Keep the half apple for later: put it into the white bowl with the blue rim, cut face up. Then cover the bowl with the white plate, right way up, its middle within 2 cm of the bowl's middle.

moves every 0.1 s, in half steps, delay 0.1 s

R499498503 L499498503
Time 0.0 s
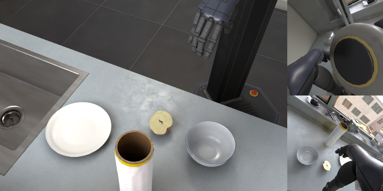C551 R543631397501600496440497420096t515488623i521606624m504606625r487607622l472604602e621614406 L643630400491599492484507599096t515512623i521394624m504394625r487393622l472396602e719601441

hold
Ri501500500r500489501l500498501
Ri502500500m501500500r500458494l502476507 L501500502
Rm502500500r502436467l506446496
Rm502500500r503448447l507438468
Ri501500500r502475456l504461454
Rl502488462
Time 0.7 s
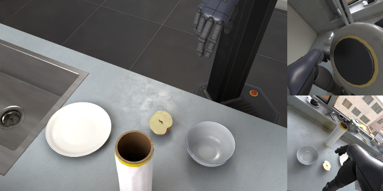C551 R543631397501600496440497420096t515488623i523606624m506606625r490540581l478542588e621614406 L643630400491599492484507599096t515512623i521394624m504394625r487393622l472396602e719601441

hold
Rr500501495l501500494
R499504503497504499500l500500498
R495510503496510500500
R489518502493520500500
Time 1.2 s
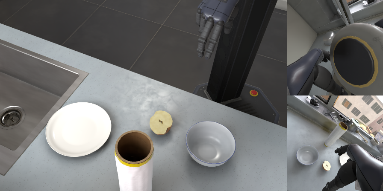C551 R543631397501600495439497421096t515488623i524605624m506606625r490540568l479539560e621615406 L643630400491599492484507599096t515512623i521394624m504394625r487393622l472396602e719601441

R485528502491528496500
R482534501489532497500
R480534502487534498500e504564507
R482534501487536498500e502574511
R482536501487536498500e500576516
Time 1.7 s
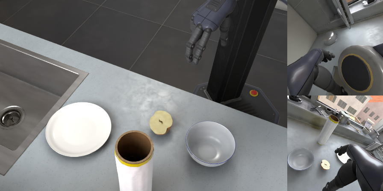C551 R539639396500599486421492440096t515488623i524605624m506606625r490540567l478539560e623626407 L643630400491599492484507599096t515512623i521394624m504394625r487393622l472396602e719601441

R482536501487536498500e506570522
R480534502486536496500
R482534501486536496500
R482534501487536498500
R482534501487536498500
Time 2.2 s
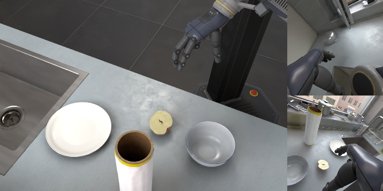C551 R534649396497597474405489472096t515488623i524605624m506606625r490540567l478539560e624643412 L643630400491599492484507599096t515512623i521394624m504394625r487393622l472396602e719601441

R482536501489534497500
R481536500489534497500
R481534500487536498500
R482534501487536498500
R482536501487536498500
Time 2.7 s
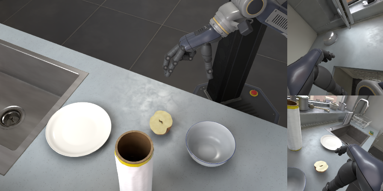C551 R528660395488593465401490509096t515488623i524605624m506606625r490540567l478539560e626656421 L643630400491599492484507599096t515512623i521394624m504394625r487393622l472396602e719601441

R482536501486536496500e504516519
R483534499486536496500
R483534499487536498500
R482536501489536497500
R480540498489534497500
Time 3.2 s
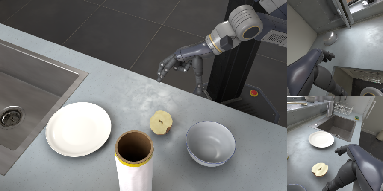C551 R523669394478589461408495540096t515488623i524605624m506606625r490540567l478539560e626660425 L643630400491599492484507599096t515512623i521394624m504394625r487393622l472396602e719601441

R478548494487534498500
R482548492490526499500
R485544490495514499500
R490530492
R496510498499502498500
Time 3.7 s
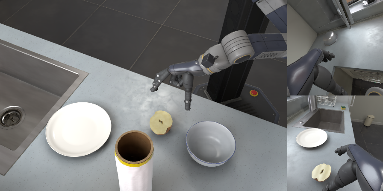C551 R517682391470586460422502562096t515488623i524605624m506606625r490540567l478539560e622665425 L643630400491599492484507599096t515512623i521394624m504394625r487393622l472396602e719601441

R499500503
hold
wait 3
R499496503
hold
R502498503
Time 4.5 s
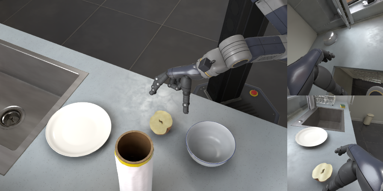C551 R517683391470586460422502563096t515488623i524605624m506606625r490540567l478539560e622664425 L643630400491599492484507599096t515512623i521394624m504394625r487393622l472396602e719601441

hold
hold
R495514496t500505501i500495501m500495500e499500498
R489530490
R485544483m500495500
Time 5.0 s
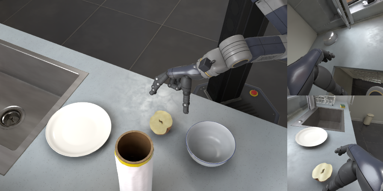C551 R517684391470586460422502563096t515489623i524604625m506605625r490540567l478539560e622664425 L643630400491599492484507599096t515512623i521394624m504394625r487393622l472396602e719601441

R483552480
R487550482
R489540486
R491532489
R492528491
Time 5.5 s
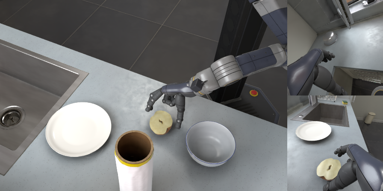C551 R513698385470586460422502563093t515493624i524600625m506601625r490540567l478539560e617669426 L643630400491599492484507599096t515512623i521394624m504394625r487393622l472396602e719601441

R495516496
hold
hold
hold
Rt500507500i500495500m500495500
hold
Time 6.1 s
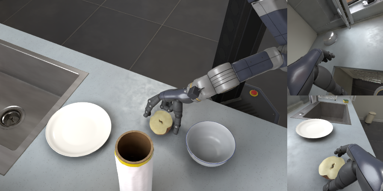C551 R512701384470586460422502563092t515493624i524600625m506601625r490540567l478539560e616670426 L643630400491599492484507599096t515512623i521394624m504394625r487393622l472396602e719601441

Rt500506500i500495500m500495500
Rt500506500i500495500m500495500
Rt500507500i500495500m500495500
Ri500495500m500495500
Rt500506500i500495500m500495500
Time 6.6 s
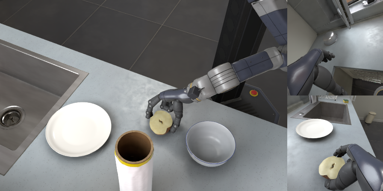C551 R512701384470586460422502563072t515504624i524591625m506592625r490540567l478539560e616670426 L643630400491599492484507599096t515512623i521394624m504394625r487393622l472396602e719601441

Rt500505500i500495500m500495500
Rt500505500i500495500m500495500
Rt499500500i500495500m500495500
Ri500501500m500495500
Rt500501500i500499500m501500500
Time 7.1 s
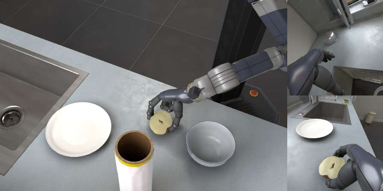C551 R512701384470586460422502563063t515507624i524586625m506585625r490540567l478539560e616670426 L643630400491599492484507599096t515512623i521394624m504394625r487393622l472396602e719601441

Rt501510500i500498500m500498500r500500498l501500499
Rt501517499i500493500m500495499r500500497l501500497
Rt502520499i499491500m500492499
Rr500500497l501500497
R501488502t501518498i499489499m500490498r500500497l501500497
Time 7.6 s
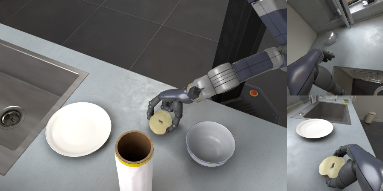C551 R512701384470586460422502563060t515511624i524586625m506585625r490540564l479539557e616670426 L643630400491599492484507599096t515512623i521394624m504394625r487393622l472396602e719601441

R501470502
R501448502r500500497l500500498e506476478
R501428502r500500497l500500498e508466470
R510418494500496500500e510464473
R525420483500490500500t502519498i499491500m500492499r500501497l500501498e515466482
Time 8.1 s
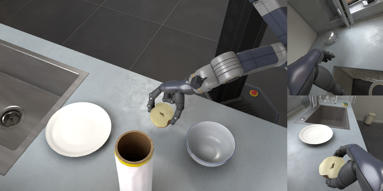C551 R513686383471587459421502562059t515510624i524585625m506584625r490540559l479539553e618663420 L643630400491599492484507599096t515512623i521394624m504394625r487393622l472396602e719601441

R544438469503482501500e524472497
R564462455503476501500e531484514
R575480446503472501500e533494525
R577492442503470501500r500501499l500501499e531498528
R577500442502472499500e525498527
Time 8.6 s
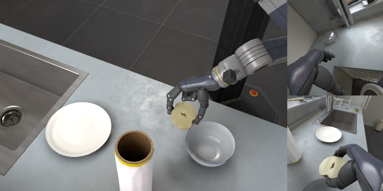C551 R528677372479587457411500545059t515510624i523585625m506584625r490541557l479540552e624659422 L643630400491599492484507599096t515512623i521394624m504394625r487393622l472396602e719601441

R576508443502476499500e521500524
R563512453502484499500r499501499
R545514466502492499500
R525512483500496500500
R509506495
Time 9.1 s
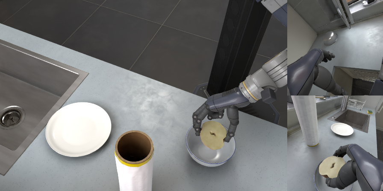C551 R545680359486588456405500530059t515510624i523585625m506584625r490542556l478541551e629660428 L643630400491599492484507599096t515512623i521394624m504394625r487393622l472396602e719601441

R501500502
hold
hold
R499514503
R498532501
R500546500
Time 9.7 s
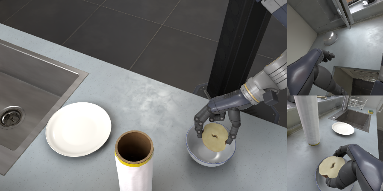C551 R545681359486588455405500530059t515510624i523585625m506584625r490542556l478541551e629661429 L643630400491599492484507599096t515512623i521394624m504394625r487393622l472396602e719601441

R500554500
R499552503e493518516
R501544502
R502532503
R499522503
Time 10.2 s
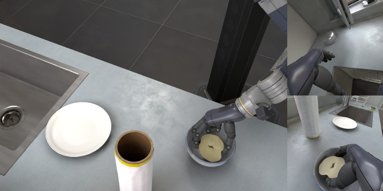C551 R545696358486588455405500530059t515510624i523585625m506584625r490542556l478541551e627667434 L643630400491599492484507599096t515512623i521394624m504394625r487393622l472396602e719601441

R499510503
hold
hold
R501498502t501514499i500493500m500494500r500501500
Rt500505500i500498500m500498500
